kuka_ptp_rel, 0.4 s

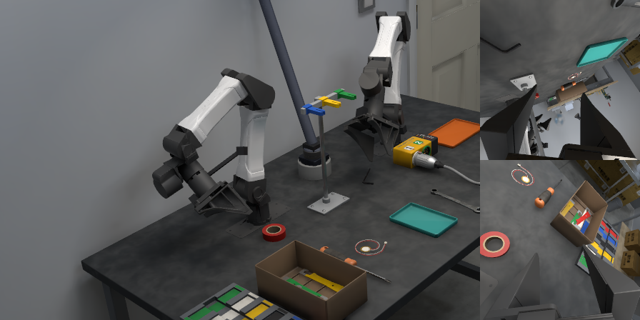R joints -95 -12 129 76 42 24, 185 -446 144, 75 8 -66, 56 -61 56, 75. L joints 65 -26 141 17 93 -39, 224 35 108, 36 -66 -66, 87 -1 49, 75. Camera 1436 -1501 1056, -69 58 -43, 68 73 -11

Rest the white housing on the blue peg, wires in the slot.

R: PTP_REL {A1 1.00, A2 -0.33, A3 -0.02, A4 -0.22, A5 0.16, A6 -0.87}
